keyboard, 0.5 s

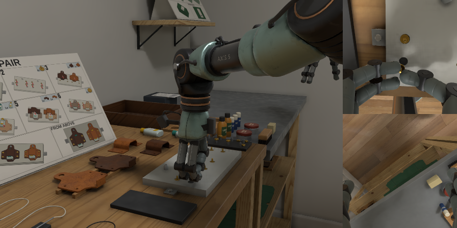R 503 147 1191, 0 100 0, -87 0 -49, 126, tips 0 -75 146, 12 74 147, -12 74 147. L 47 297 700, 0 100 0, 44 0 90, 0, tips 0 8 129, 12 -7 130, -12 -7 130. Base. Camera 326, 0 22 97, 100 0 0

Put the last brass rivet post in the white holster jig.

L> a2 f6 w5
